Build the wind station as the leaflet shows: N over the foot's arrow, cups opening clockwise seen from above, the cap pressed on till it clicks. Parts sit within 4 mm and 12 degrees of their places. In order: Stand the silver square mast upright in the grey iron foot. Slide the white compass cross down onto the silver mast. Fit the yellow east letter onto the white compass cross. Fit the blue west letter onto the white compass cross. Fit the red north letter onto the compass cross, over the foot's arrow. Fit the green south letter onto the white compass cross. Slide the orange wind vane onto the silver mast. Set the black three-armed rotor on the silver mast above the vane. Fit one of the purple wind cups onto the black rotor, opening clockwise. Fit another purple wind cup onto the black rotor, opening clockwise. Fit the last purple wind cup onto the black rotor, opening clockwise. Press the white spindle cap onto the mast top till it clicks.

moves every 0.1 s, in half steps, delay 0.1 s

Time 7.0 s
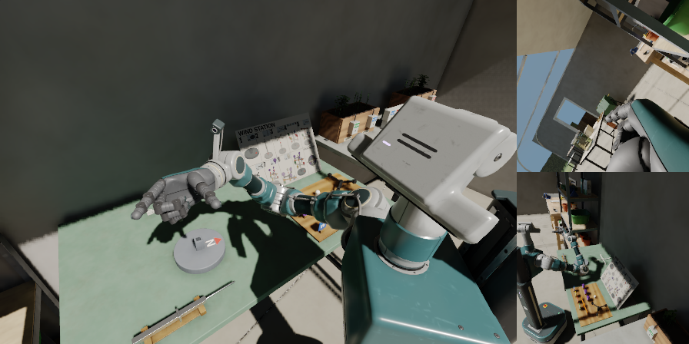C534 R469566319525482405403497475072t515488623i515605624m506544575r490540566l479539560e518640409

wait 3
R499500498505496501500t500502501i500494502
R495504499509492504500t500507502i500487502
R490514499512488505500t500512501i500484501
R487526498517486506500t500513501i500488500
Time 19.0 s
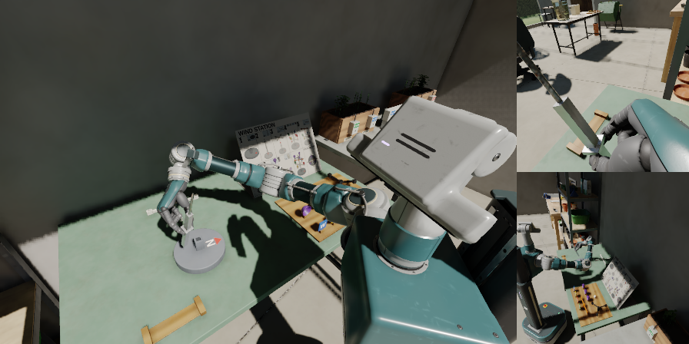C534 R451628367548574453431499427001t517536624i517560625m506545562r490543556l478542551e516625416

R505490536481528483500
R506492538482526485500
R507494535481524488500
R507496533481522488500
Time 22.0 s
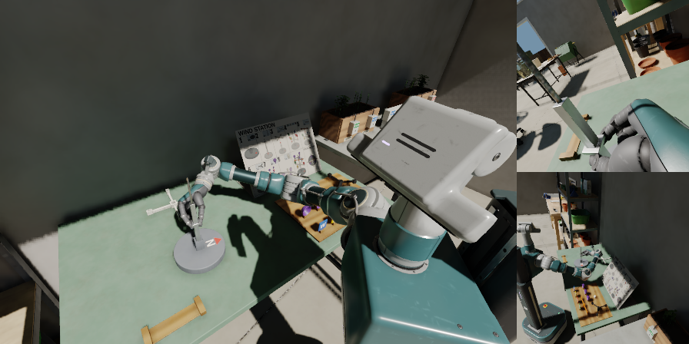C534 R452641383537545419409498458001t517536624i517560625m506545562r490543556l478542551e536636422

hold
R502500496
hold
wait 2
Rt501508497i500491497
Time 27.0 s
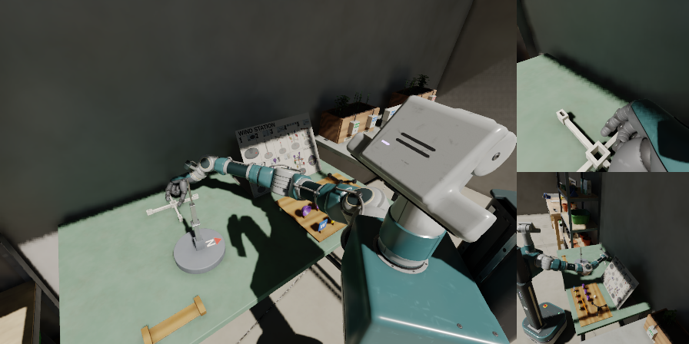C534 R413667439470581449414499550031t515515625i515579625m506543574r490540566l479539559e526628421

R502510496
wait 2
Rt500504500i500497500
Rt500506500i500495500
hold
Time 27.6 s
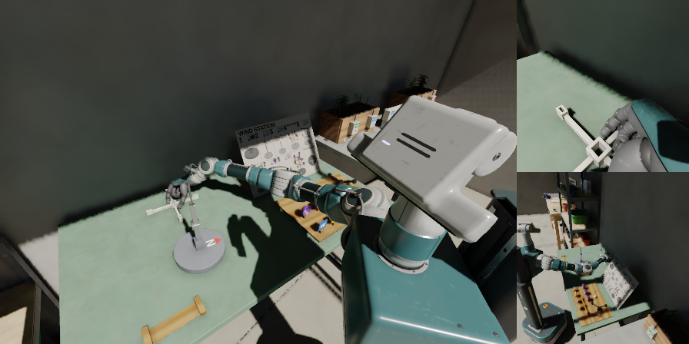C534 R413669439470581449414499550030t516516625i515578626m506543574r490540566l479539559e526630420

Rt499505500i500495500
Rt499504500i500494500
Rt499504500
Rt499505500i500494500
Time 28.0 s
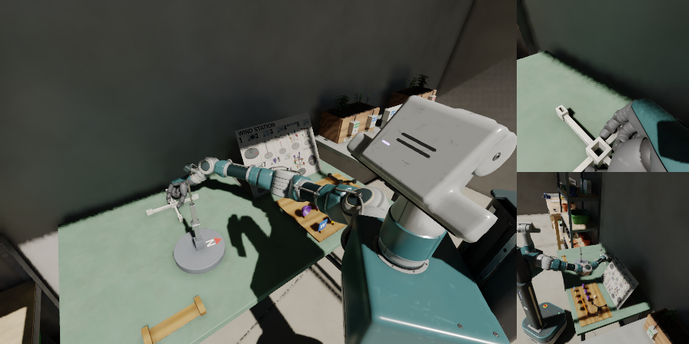C534 R413669439470581449414499550022t516521625i515572626m506543574r490540566l479539559e526630420

Rt499505500i500494500
Rt499506500i500494500
Rt499506499i500493499
Rt499504499i500495499
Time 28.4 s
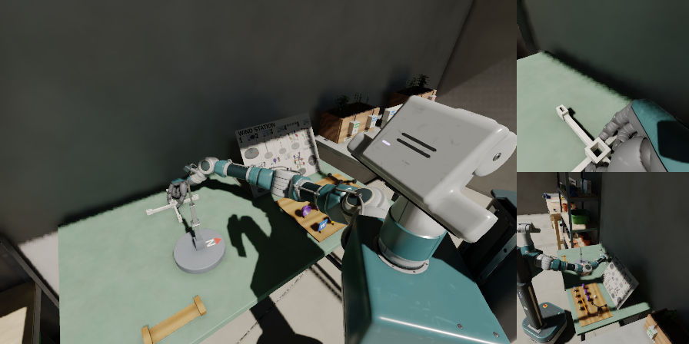C534 R413669439470581449414499550017t516524625i515569626m507543574r490540566l479539559e526630420

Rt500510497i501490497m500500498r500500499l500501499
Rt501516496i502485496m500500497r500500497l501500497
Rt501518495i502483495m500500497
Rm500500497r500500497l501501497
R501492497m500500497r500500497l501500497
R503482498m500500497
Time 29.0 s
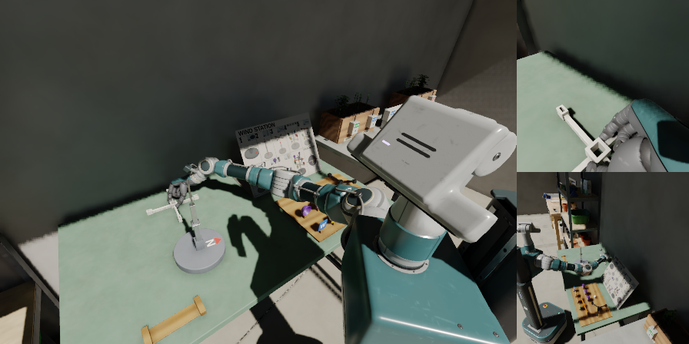C534 R413669439470581449414499550014t516526624i515566625m507543570r490540562l479539556e526629420

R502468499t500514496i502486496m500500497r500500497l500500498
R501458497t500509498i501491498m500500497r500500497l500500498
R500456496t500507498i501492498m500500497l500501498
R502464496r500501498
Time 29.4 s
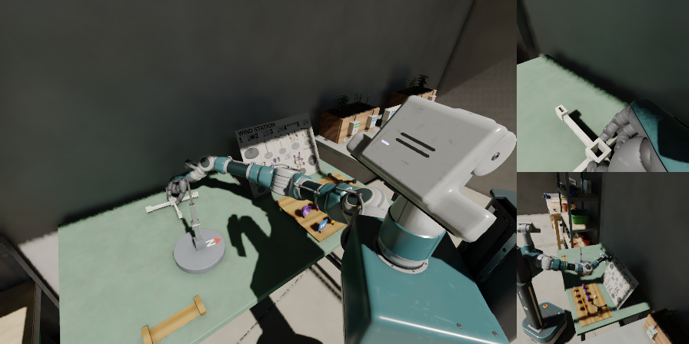C534 R413663439470581449414499550014t515526624i515567625m507543567r491540559l479539553e527627422

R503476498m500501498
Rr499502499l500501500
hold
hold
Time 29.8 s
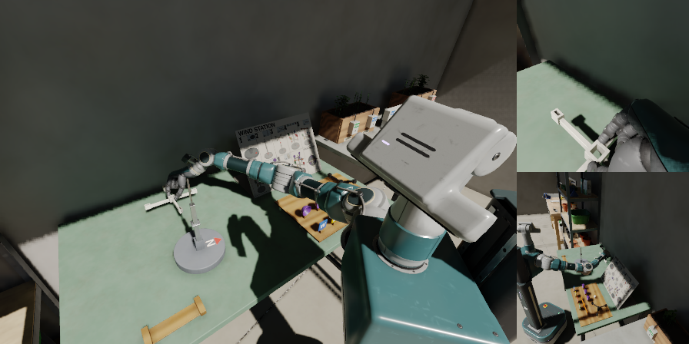C534 R413659439470581449414499550014t515526624i515566625m507544564r490541557l479541552e527626422

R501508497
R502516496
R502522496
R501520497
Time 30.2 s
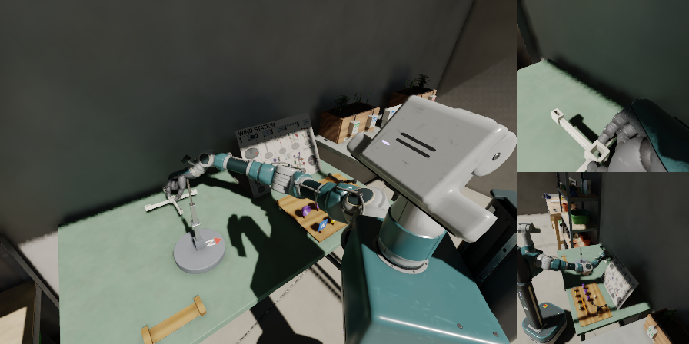C534 R413661439470581449413499550014t515526624i515566625m507544564r490542557l479541552e527627422

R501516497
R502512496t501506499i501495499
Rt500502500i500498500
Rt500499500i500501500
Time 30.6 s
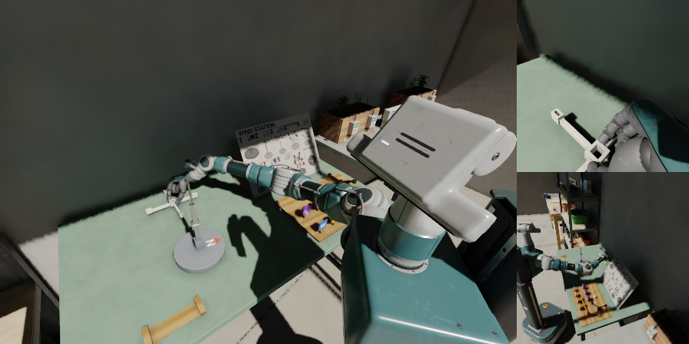C534 R413665439470581449413499550014t515526624i515566625m507544564r490542557l479541552e526628421

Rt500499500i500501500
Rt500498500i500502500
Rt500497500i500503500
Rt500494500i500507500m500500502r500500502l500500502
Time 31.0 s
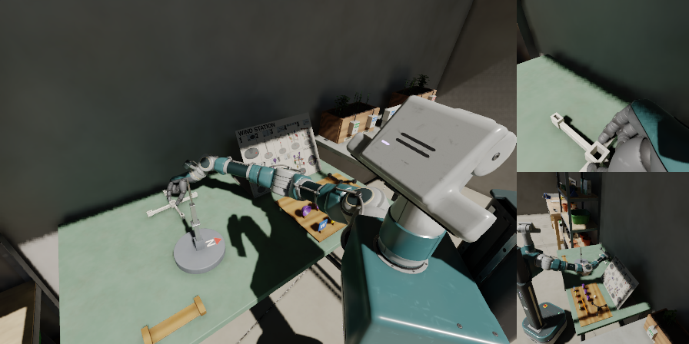C534 R413665439470581449414499550016t515525624i515567625m507544564r490542557l479541552e526629421

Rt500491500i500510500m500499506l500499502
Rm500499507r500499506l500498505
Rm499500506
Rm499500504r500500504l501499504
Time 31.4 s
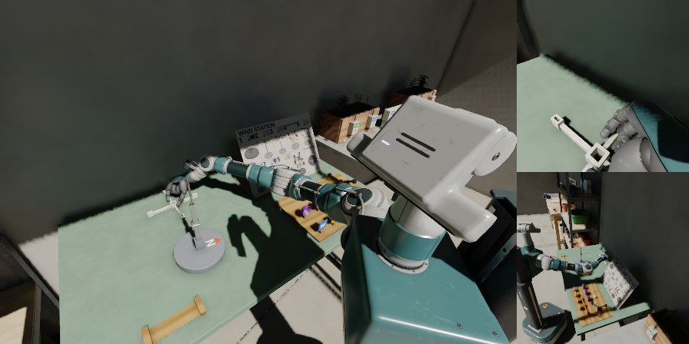C534 R413665439470581449414499550030t515516624i515578625m507543570r490541561l478539556e526629421

Rm500500503r500500502
Rm500500502r500500502l501500502
R501490497l500500501
R501482497
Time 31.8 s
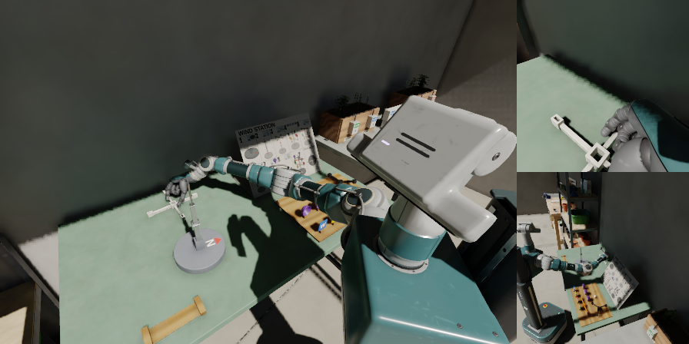C534 R413665439470581449414499550031t515515624i515578625m506543574r490541565l479539559e526628421

R503474498r500499501
R503472498
R502472499
R501474497
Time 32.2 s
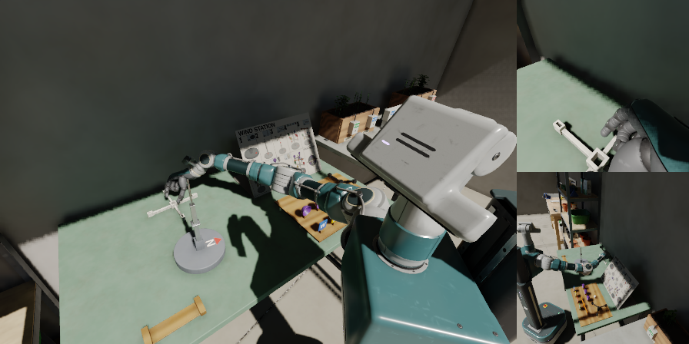C534 R413660439470581449414499550031t515515624i515578625m506543574r490540566l479539559e527627422

hold
R503494498
hold
hold
R501508497500494500500
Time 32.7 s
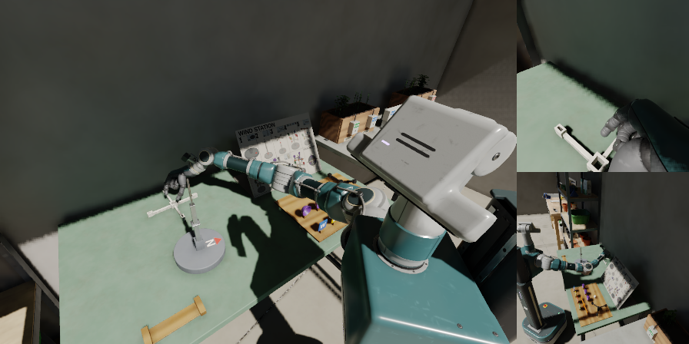C534 R413658439470581449413499550031t515515624i515578625m506543574r490540566l479539559e527626422

R500516496500488500500
R500522496500484500500
R501526495500484500500
R501528495499490503500
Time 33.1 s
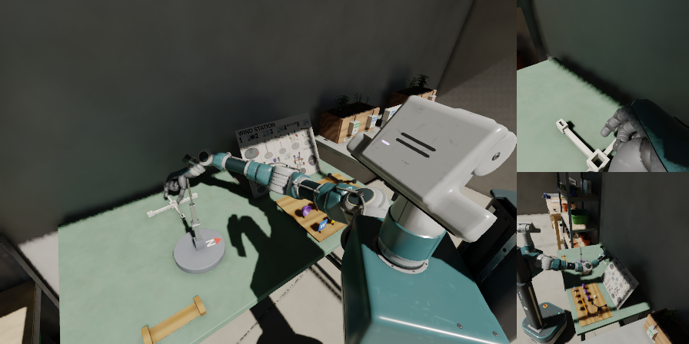C534 R413661439474581447410500544031t515515624i515578625m506543574r490540566l479539559e523626420

R503530494
R504528495500498500500
R502520496
R501508497
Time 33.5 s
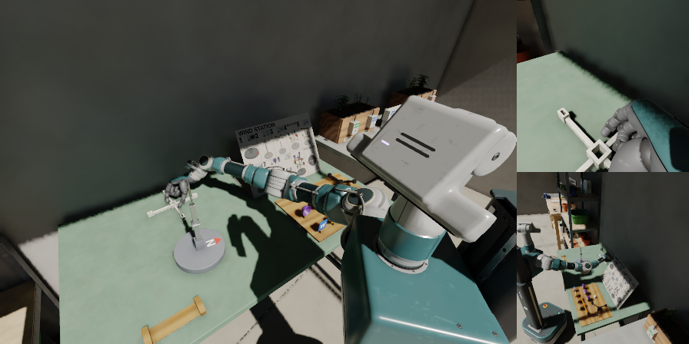C534 R413668439476580446408499539031t515515624i515578625m506543574r490540566l479539559e521628418

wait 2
Rt500503500i500497500
Rt500505500i500495500
hold
Rt500504500i500495500
